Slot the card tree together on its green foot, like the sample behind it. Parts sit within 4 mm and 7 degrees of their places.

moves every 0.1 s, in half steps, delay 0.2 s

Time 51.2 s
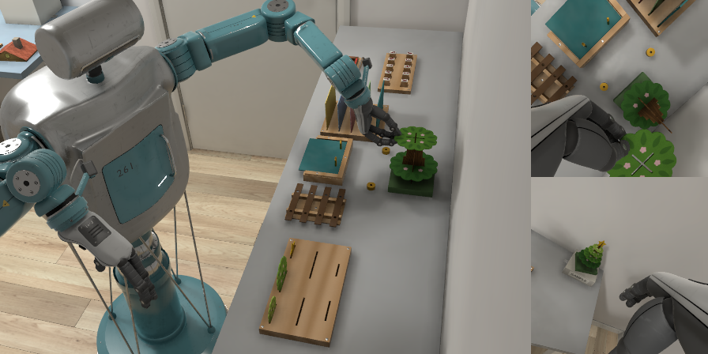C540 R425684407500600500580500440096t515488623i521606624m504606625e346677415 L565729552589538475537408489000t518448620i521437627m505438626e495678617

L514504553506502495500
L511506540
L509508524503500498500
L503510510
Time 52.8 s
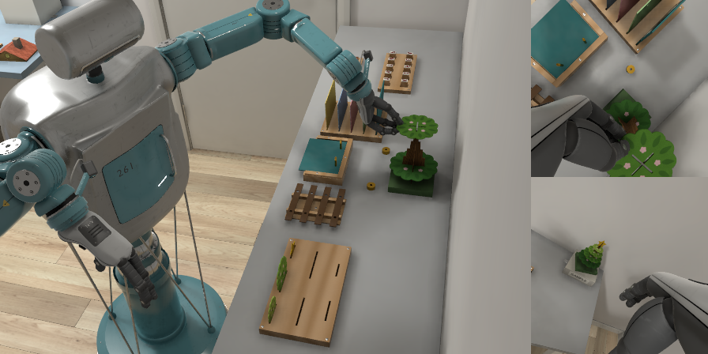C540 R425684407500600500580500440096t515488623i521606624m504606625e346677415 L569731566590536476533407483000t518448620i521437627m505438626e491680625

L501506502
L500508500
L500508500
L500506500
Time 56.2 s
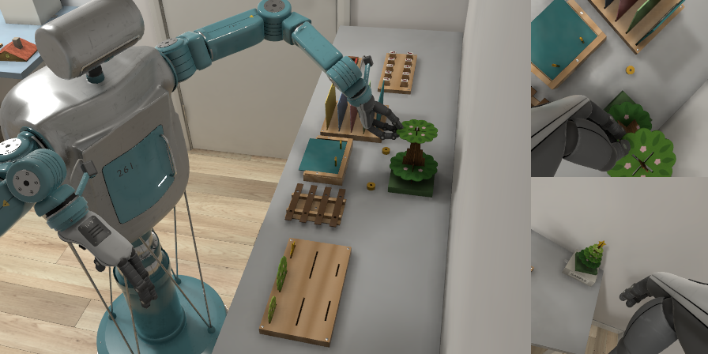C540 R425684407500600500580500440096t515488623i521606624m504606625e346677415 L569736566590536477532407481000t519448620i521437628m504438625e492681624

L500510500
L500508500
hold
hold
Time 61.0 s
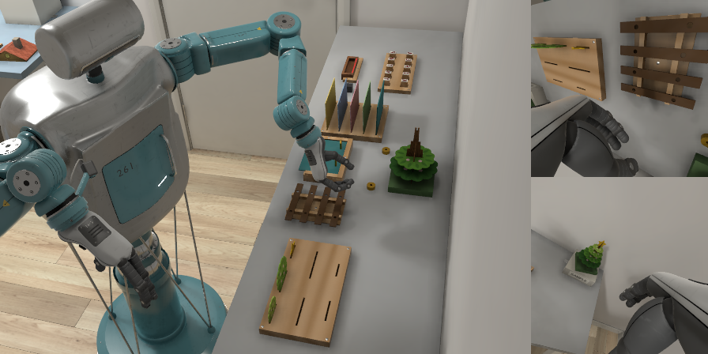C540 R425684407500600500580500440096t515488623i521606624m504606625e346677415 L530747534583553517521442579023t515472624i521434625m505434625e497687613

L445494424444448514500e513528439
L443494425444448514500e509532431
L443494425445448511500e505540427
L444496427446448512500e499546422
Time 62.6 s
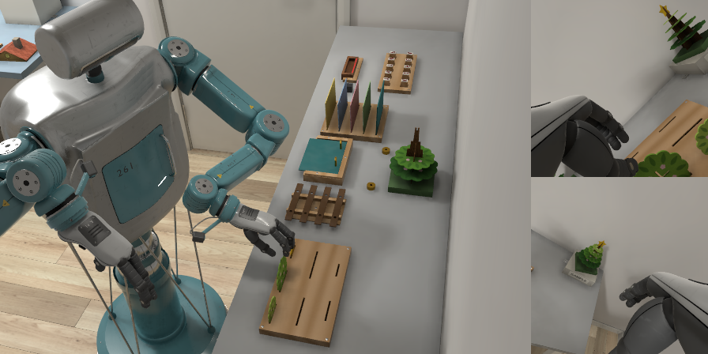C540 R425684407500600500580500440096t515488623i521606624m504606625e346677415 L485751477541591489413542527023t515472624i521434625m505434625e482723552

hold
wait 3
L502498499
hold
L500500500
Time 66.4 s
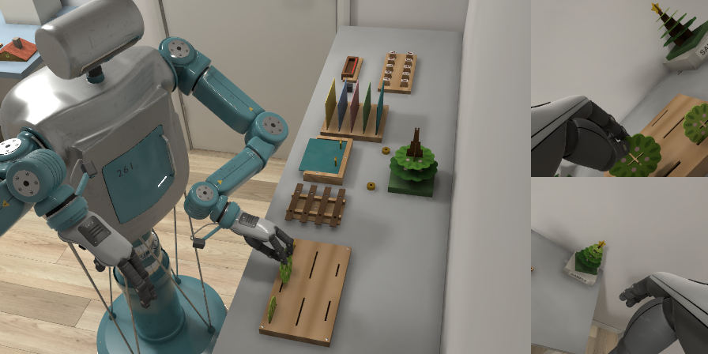C540 R425684407500600500580500440096t515488623i521606624m504606625e346677415 L487752480542590492417542537000t517448620i523438628m503437625e486720556

L561442557550550486500m501505500e555424582
L562470558550550486500m501506499e542436592
L563486560550550486500m500506498
L563492560551550487500
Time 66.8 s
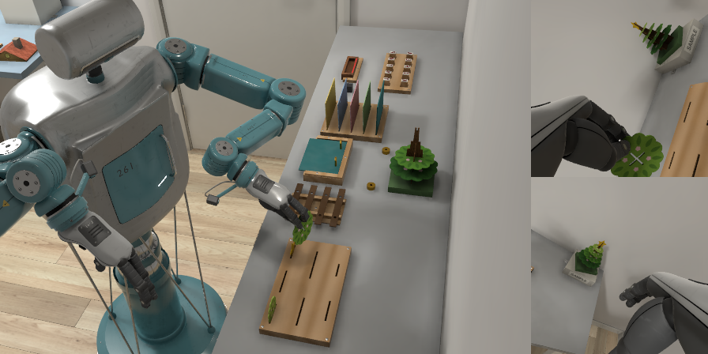C540 R425684407500600500580500440096t515488623i521606624m504606625e346677415 L497736490549587504435533568000t518449620i523438628m505437626e496707567

L563492560551550487500
L562492558550550486500
L563492560550552486500
L563494563550552486500
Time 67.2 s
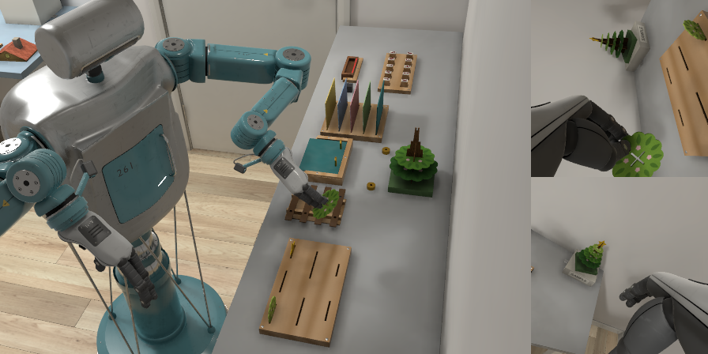C540 R425684407500600500580500440096t515488623i521606624m504606625e346677415 L511733503561578515468507594000t519449620i523438628m505439626e501696587

L563492563550550486500e491460563
L561492561550550486500e490462552
L563492560550552486500
L563492563553552486500
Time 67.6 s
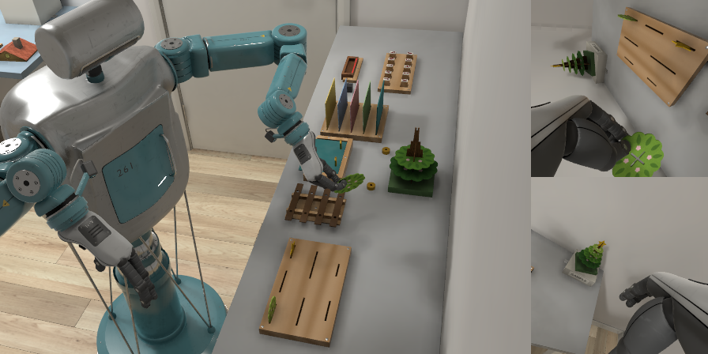C540 R425684407500600500580500440096t515488623i521606624m504606625e346677415 L525731516574565515503474596000t519449620i523438628m505439626e500688602

L564492564553550486500
L564492564552550484500
L564492564550552486500
L564492564550552486500
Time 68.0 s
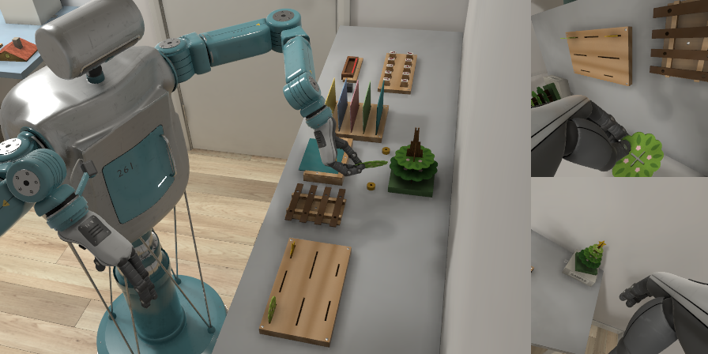C540 R425684407500600500580500440096t515488623i521606624m504606625e346677415 L539729529585553507531440573000t519449620i523438628m505439626e497683611

L564492564552552484500
L564490564552552484500
L563496557547546485500
L563506547540540489500e498490501
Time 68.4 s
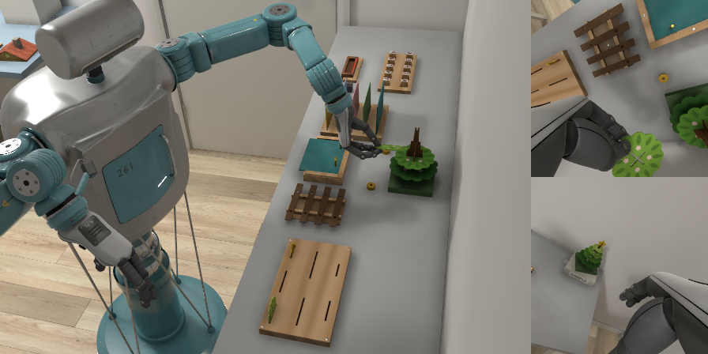C540 R425684407500600500580500440096t515488623i521606624m504606625e346677415 L552727542590544492544416532000t519449620i523438628m505439626e495681616

L556512532529530492500e502494493
L541510519521520494500
L522510508
L510504503503504498500
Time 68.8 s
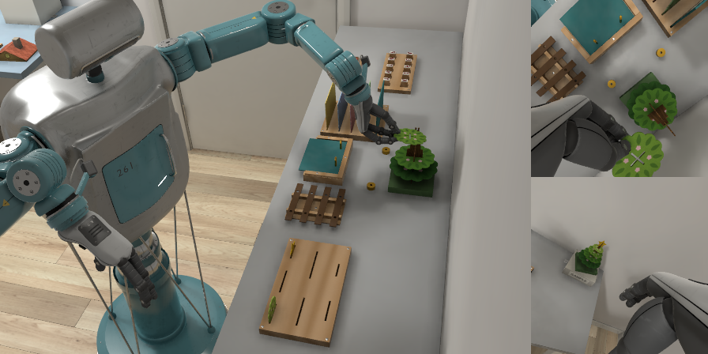C540 R425684407500600500580500440096t515488623i521606624m504606625e346677415 L565728551588541477541409494000t519449620i523438628m505439626e495680616

hold
hold
L499500498
hold
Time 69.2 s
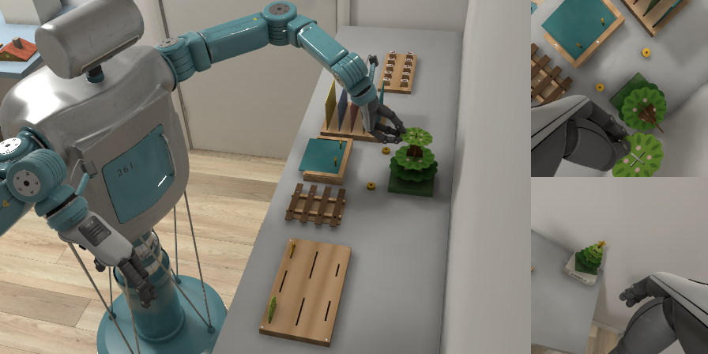C540 R425684407500600500580500440096t515488623i521606624m504606625e346677415 L568729552588540475539408488000t519449620i523438628m505439626e495680616

hold
hold
L499500498
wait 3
L503502510503500498500
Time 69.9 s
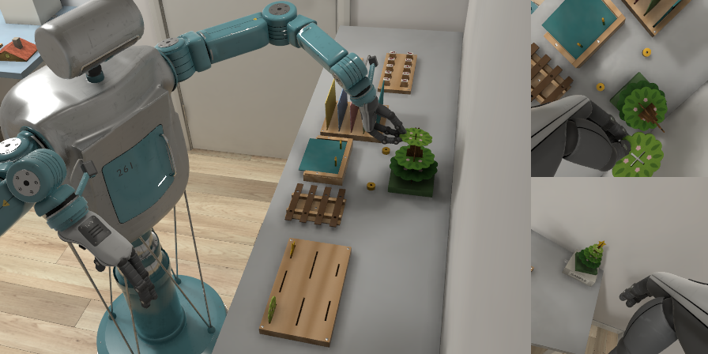C540 R425684407500600500580500440096t515488623i521606624m504606625e346677415 L568729552588540475538408488000t519449620i523438628m505439626e495680616

L506504523505500493500
L511506542506500488500
L514508556508500484500
L511508550506500485500
L509508534504500489500
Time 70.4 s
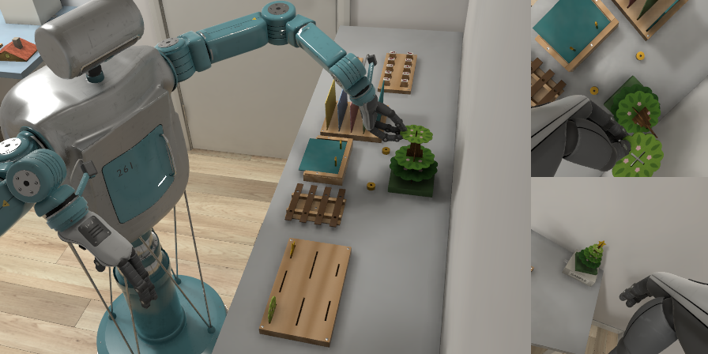C540 R425684407500600500580500440096t515488623i521606624m504606625e346677415 L569729557590537476534407486000t519449620i523438628m505439626e494681619

L507510518503500495500
L502514506
L500512500
L500508500
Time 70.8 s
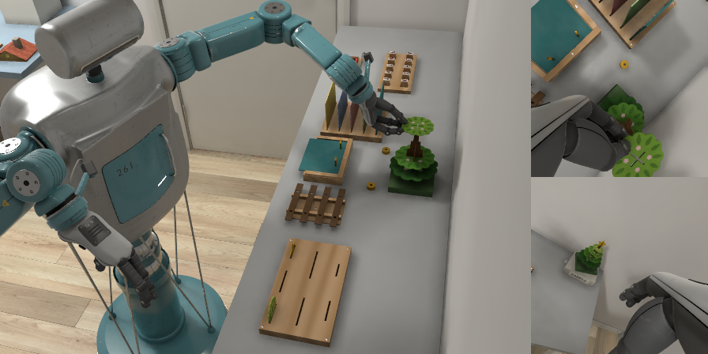C540 R425684407500600500580500440096t515488623i521606624m504606625e346677415 L572731565593530477526405482000t519449620i523438628m505439626e492683624

L500504500
hold
L500502500
hold
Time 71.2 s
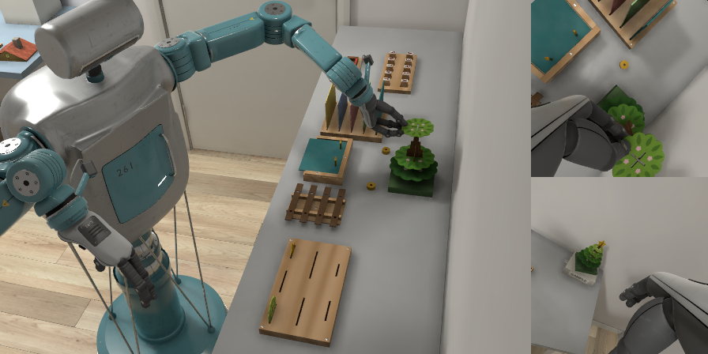C540 R425684407500600500580500440096t515488623i521606624m504606625e346677415 L572733565593530477526405482000t519449620i523438628m505439626e492683623

hold
hold
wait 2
L501502502
hold
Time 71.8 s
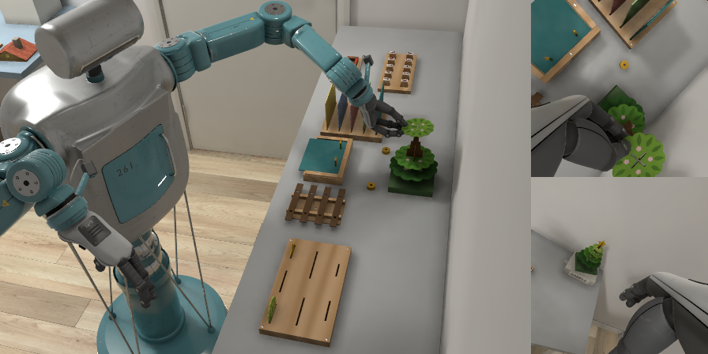C540 R425684407500600500580500440096t515488623i521606624m504606625e346677415 L572733565593530477526405482000t519449620i523438628m505439626e492683623

hold
L500500500
hold
L500498500
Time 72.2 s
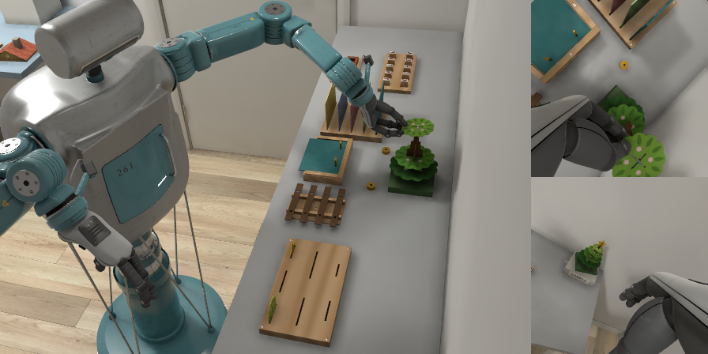C540 R425684407500600500580500440096t515488623i521606624m504606625e346677415 L572733565593530477526405482000t519449620i523438628m505439626e492683623

L500492500
L500490500
L500492500
hold
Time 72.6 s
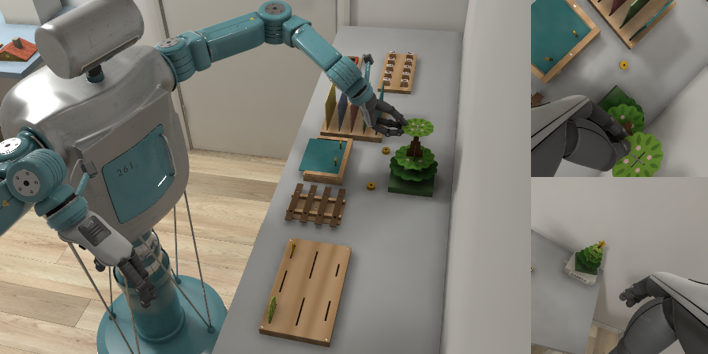C540 R425684407500600500580500440096t515488623i521606624m504606625e346677415 L572732565593530477526405482000t519449620i523438628m505439626e492683624

L500500500
L500504500
L500506500
L500508500
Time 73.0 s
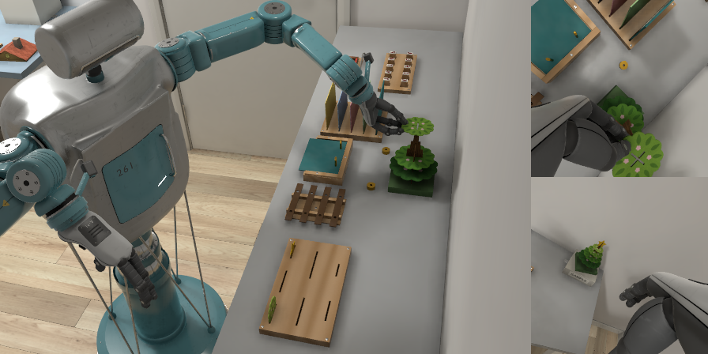C540 R425684407500600500580500440096t515488623i521606624m504606625e346677415 L572732565593530477526405482000t519449620i523438628m505439626e492683624

L500508500
hold
hold
hold
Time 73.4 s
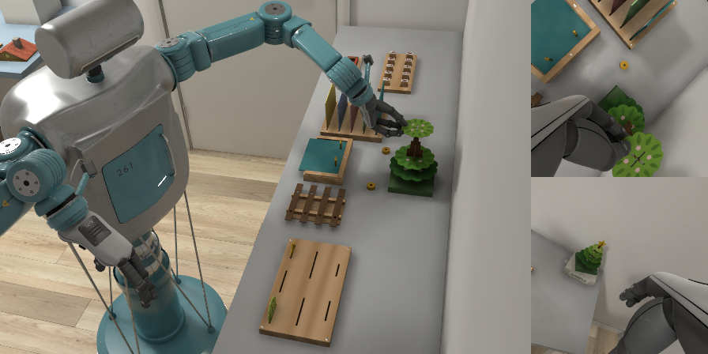C540 R425684407500600500580500440096t515488623i521606624m504606625e346677415 L572733565593530477527405482000t519449620i523438628m505439626e492683624

L500508500502500499500
L500516500
L500526500504500499500
L500530500
L500526500
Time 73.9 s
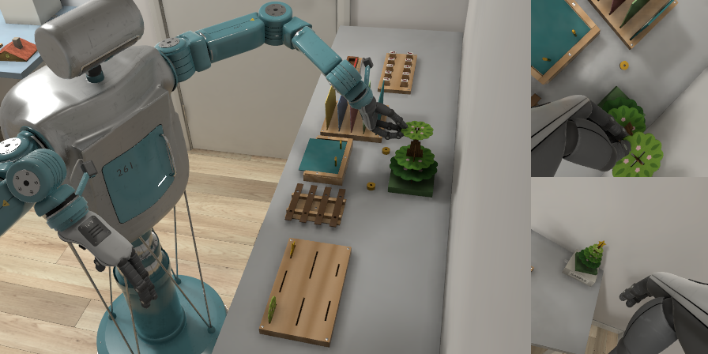C540 R425684407500600500580500440096t515488623i521606624m504606625e346677415 L572735565593530478526405481000t519449620i523438628m505439626e492684623

L500516500502500499500
L499510498
L499506498
L500504500
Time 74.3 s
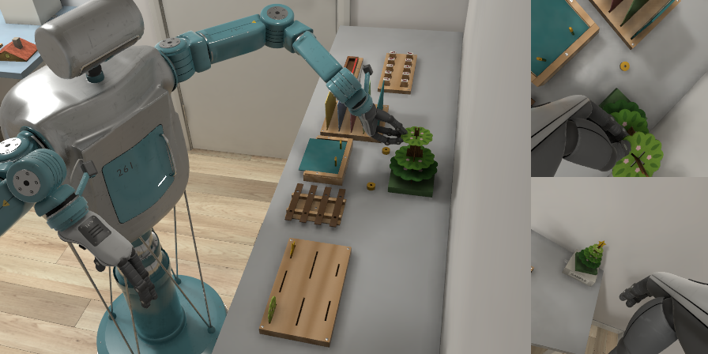C540 R425684407500600500580500440096t515488623i521606624m504606625e346677415 L572740565593530478525406479000t519449620i523438628m505439626e492685622

hold
L500500500
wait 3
L500510500
L500522500
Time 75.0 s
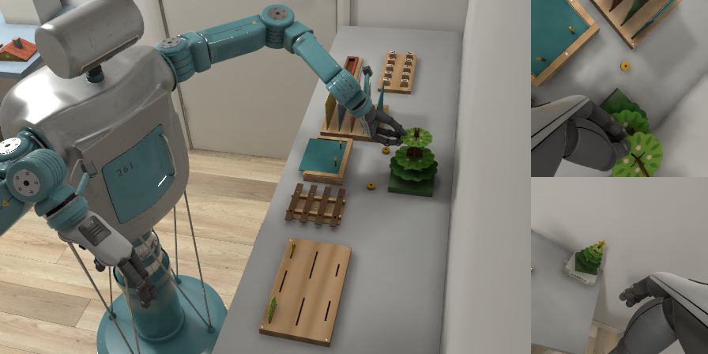C540 R425684407500600500580500440096t515488623i521606624m504606625e346677415 L572741565593530478525406479000t519449620i523438628m505439626e493686622

L500536500500498503500
L500542500
L500536500500500503500
L500522500e505500491
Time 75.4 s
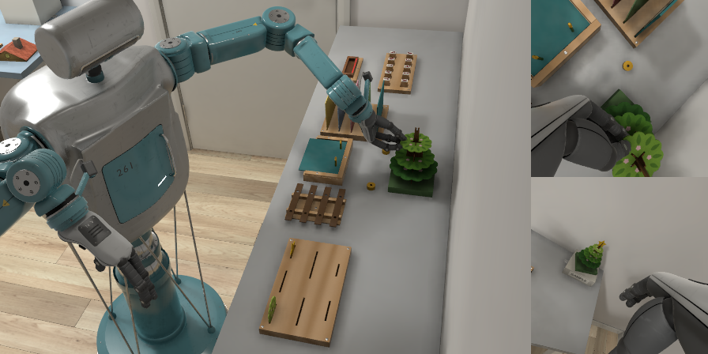C540 R425684407500600500580500440096t515488623i521606624m504606625e346677415 L572746565593531479527406479000t519449620i523438628m505439626e493687621

L500510500
L500502500
hold
hold
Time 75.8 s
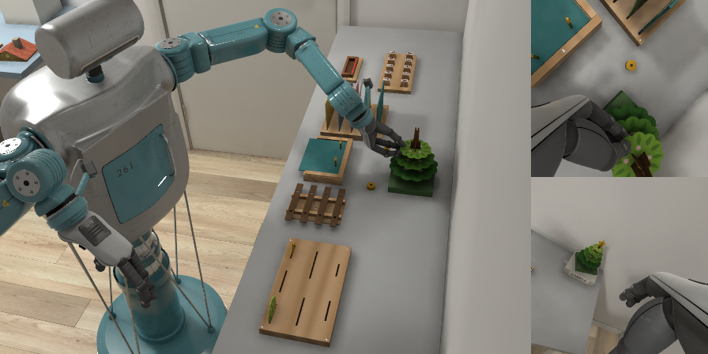C540 R425684407500600500580500440096t515488623i521606624m504606625e346677415 L572750565592531479527406479000t519449620i523438628m505439626e494687619

Lt497510504i498496500m498496499
Lt495514505
Lt494516505i498496500m498496499
Lt498505501i499496500m500499500
Lt502496498i500496500m501502500
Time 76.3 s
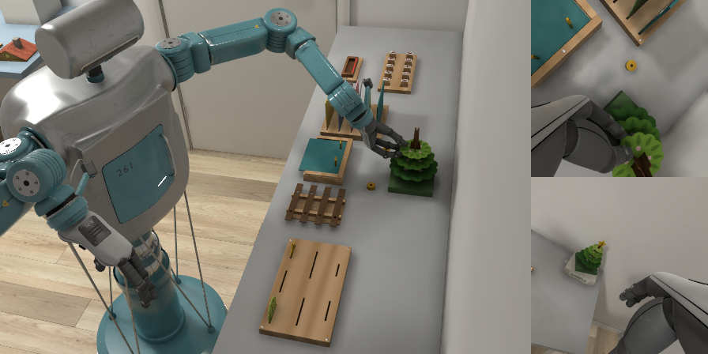C540 R425684407500600500580500440096t515488623i521606624m504606625e346677415 L572750565592531479527406479008t515459624i521435628m503436625e494687619

Lt503492498i501496500
Lt502494498i501497500
hold
Li500500499
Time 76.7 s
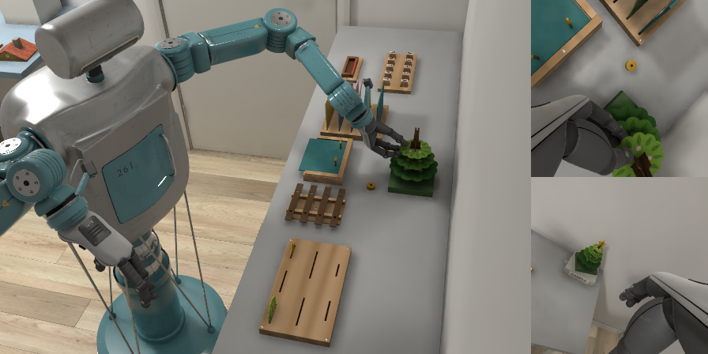C540 R425684407500600500580500440096t515488623i521606624m504606625e346677415 L572750565592532479527406479009t516457623i521430628m504437625e494687620

hold
Li500502499
Li500503499
Li500504499
L492500499498498501500t499517502m500497500
L473500498496494501500
L446490487487488503500i500501499
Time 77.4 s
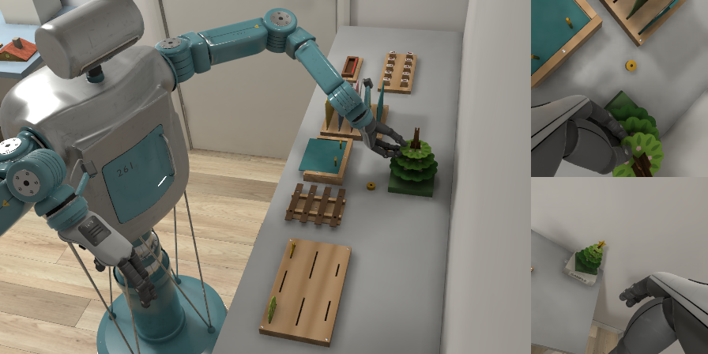C540 R425684407500600500580500440096t515488623i521606624m504606625e346677415 L571750565592532479527406480005t516455622i521433626m504438625e494687620

L421474471475478504500
L410466449465468507500
L413472426455458511500
L422486411446454512500
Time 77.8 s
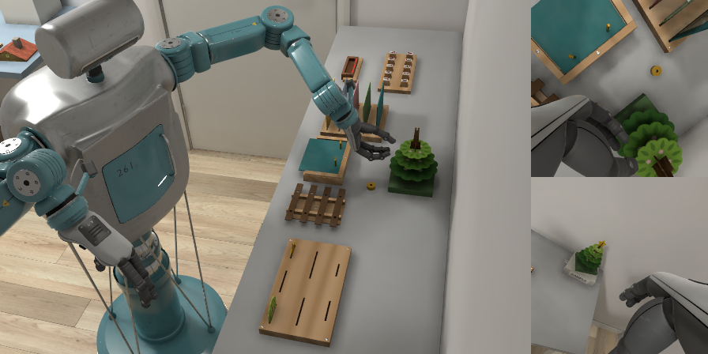C540 R425684407500600500580500440096t515488623i521606624m504606625e346677415 L559747561594532486531405495022t515471624i521435625m504435625e492687623

L430498405444452514500e522506454
L434504404444450514500e525506444
L435504403446450512500
L435504406444450514500
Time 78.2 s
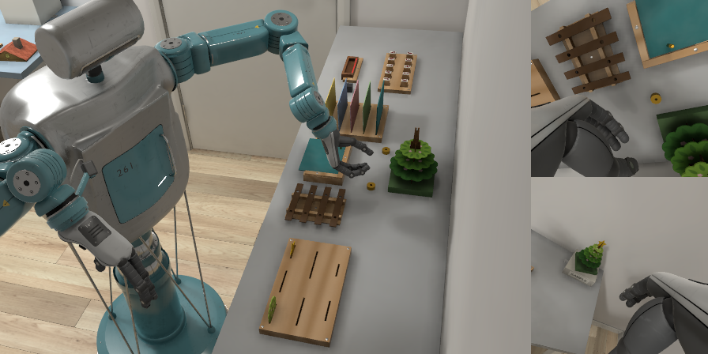C540 R425684407500600500580500440096t515488623i521606624m504606625e346677415 L542745543592538504533415541022t515472624i521435625m504435625e495688617

L436504407443450512500
L438504406443450512500
L437504405443450512500
L436504407443450512500e504538418
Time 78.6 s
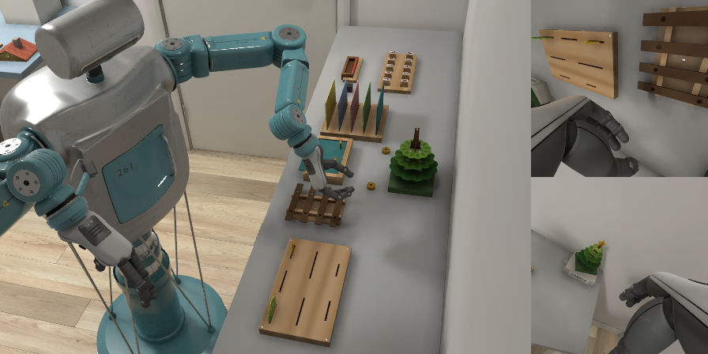C540 R425684407500600500580500440096t515488623i521606624m504606625e346677415 L529746524584551519517442580022t515472624i521435625m504435625e499692604

L438504409443450512500e498540417
L438504409443452512500e490546413
L438506409444452514500
L438504409446452512500
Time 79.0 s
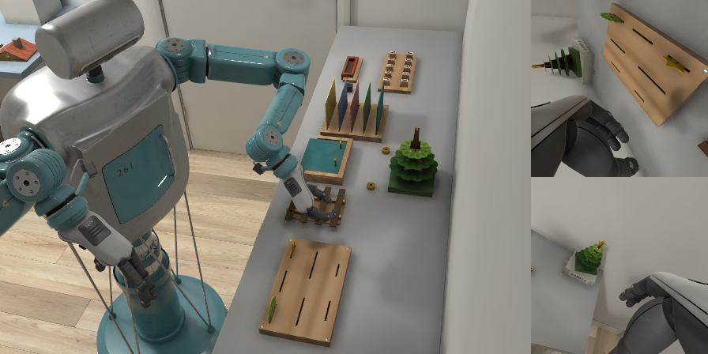C540 R425684407500600500580500440096t515488623i521606624m504606625e346677415 L515747504571567524487480597022t515472624i521435625m504435625e500700587

L436504410445450511500
L436504410443450512500e452552405
L437506412443452512500e444546407
L437506412445452511500e432544408
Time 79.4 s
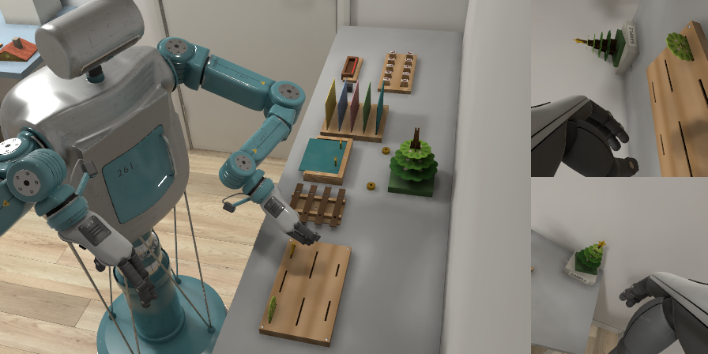C540 R425684407500600500580500440096t515488623i521606624m504606625e346677415 L499749482554583515449519584022t515472624i521435625m504435625e492715562

L436508413445450511500e419542408
L438518419448454511500e415534416
L444538427453460509500e424516427
L458540444462468507500e443500441
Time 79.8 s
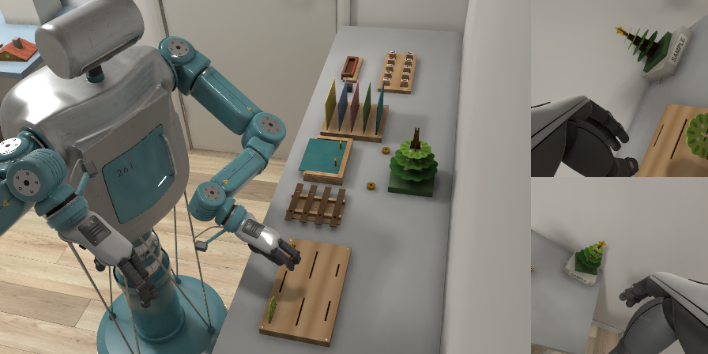C540 R425684407500600500580500440096t515488623i521606624m504606625e346677415 L487751466545589501424538553022t515472624i521435625m504435625e480721547

L473526463475480504500e462494462
L485510478487490503500e478496479
L494502492494496502500e491498492
hold
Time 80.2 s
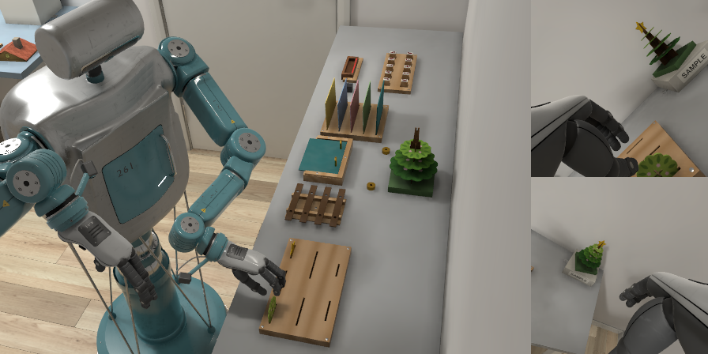C540 R425684407500600500580500440096t515488623i521606624m504606625e346677415 L479757454542590488414544526022t515472624i521435625m504435625e466723534

hold
hold
L498504497t500503500i500497500m500497500
L496510495
L495526497t500502500i500498500
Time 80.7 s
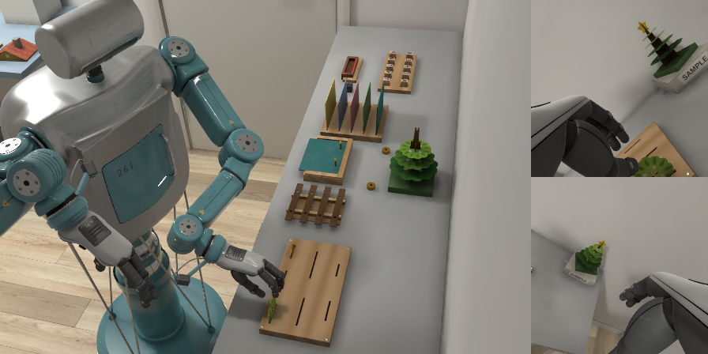C540 R425684407500600500580500440096t515488623i521606624m504606625e346677415 L479757454542590488414544525022t515472624i521435625m504435625e466723534

L494540499
L496540501
L497532502
L498518501
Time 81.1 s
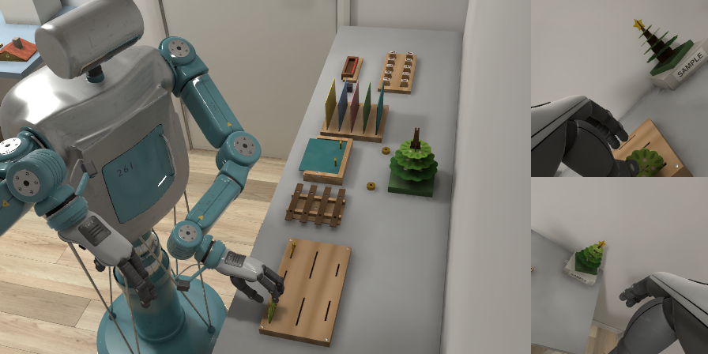C540 R425684407500600500580500440096t515488623i521606624m504606625e346677415 L478762453542590488414544525027t515474624i521432625m504432625e464725534

hold
L500502500
hold
L500500500
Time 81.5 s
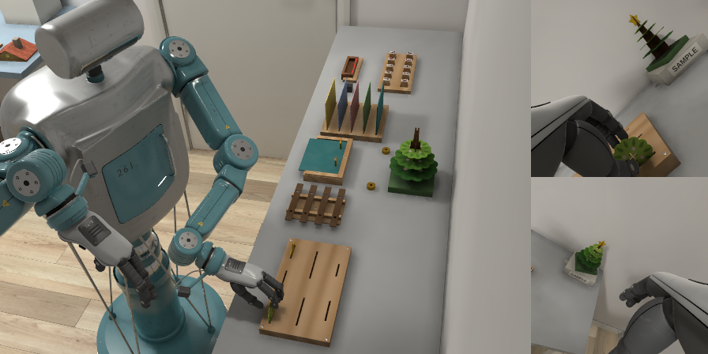C540 R425684407500600500580500440096t515488623i521606624m504606625e346677415 L477767454542590488414544525027t515474624i521432625m504432625e462726534

Lt499494501i501504501m500504501
Lt500487498
Lt501486496m500505500
Lt502485496i500504500
Lt502488497i500504500
